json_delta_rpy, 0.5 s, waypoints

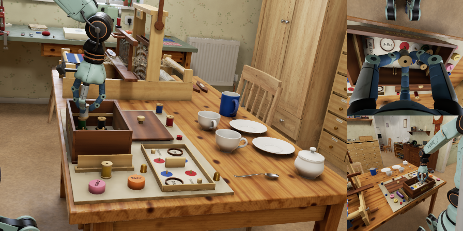R 281 -54 133, -9 14 -99, 49 87 7, 22, tips 0 -20 145, 17 9 145, -16 9 145. Base. Camera -51 -1200 524, 47 83 -31, 88 -45 12

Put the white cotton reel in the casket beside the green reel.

{"arm": {"position": {"x": 15.4, "y": 55.5, "z": -42.5}, "rotation": {"roll": -0.1, "pitch": -0.6, "yaw": -0.2}, "grip": 0.05, "thumb": {"thumb_x": 0.0, "thumb_y": 21.3, "thumb_z": -11.3}, "index": {"index_x": -25.6, "index_y": -15.8, "index_z": -17.4}, "middle": {"middle_x": 26.0, "middle_y": -14.6, "middle_z": -17.3}}, "base": {"forward": -0.1, "left": 0.0, "turn_left": 0.0}}
